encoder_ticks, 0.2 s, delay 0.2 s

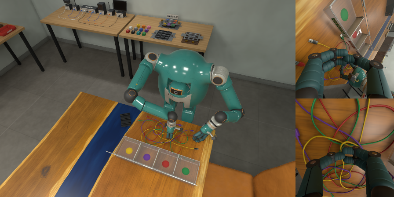R joints 93 26 -95 103 -101 69 -86, 349 24 788, -1 0 -100, 100 8 -1, 0, tips 0 -8 130, 12 3 130, -12 3 130. L joints 14 38 2 136 56 -86 172, 399 199 900, 48 -47 -74, 52 -53 67, 0, tips 0 5 125, 12 -1 128, -12 -1 128. Torso joints 468. Base. Camera 1056 182 2017, -60 -28 -75, -37 93 -4
3107,2348,970,3217,893,2836,1065,0,0,-8,130,12,3,130,-12,3,130,2207,2478,2072,3598,2680,1075,4009,0,0,5,125,12,-1,128,-12,-1,128,468,0,0,2048

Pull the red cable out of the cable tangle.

3096,2342,984,3197,893,2846,1209,0,0,0,124,12,-3,127,-12,-1,127,2206,2461,2100,3588,2691,1055,3982,0,0,1,122,12,1,126,-12,1,126,468,0,0,2048
